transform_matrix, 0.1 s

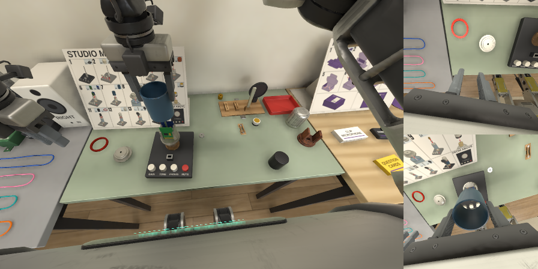R 391 77 260, 0 1 -100, -10 -99 -1, 67. L 330 340 191, 0 0 -100, -26 -97 0, 30. Base. Head -6 55. Camera 112 -8 476, 57 -6 -82, -11 -99 0
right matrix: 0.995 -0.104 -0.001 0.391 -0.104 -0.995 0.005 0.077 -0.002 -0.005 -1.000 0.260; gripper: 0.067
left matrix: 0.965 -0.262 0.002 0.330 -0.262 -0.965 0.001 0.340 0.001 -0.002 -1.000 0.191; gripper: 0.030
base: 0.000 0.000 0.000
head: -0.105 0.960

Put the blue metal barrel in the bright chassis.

right matrix: 0.994 -0.106 -0.001 0.392 -0.106 -0.994 0.005 0.077 -0.001 -0.005 -1.000 0.250; gripper: 0.057
left matrix: 0.965 -0.261 0.002 0.330 -0.261 -0.965 0.001 0.340 0.002 -0.002 -1.000 0.191
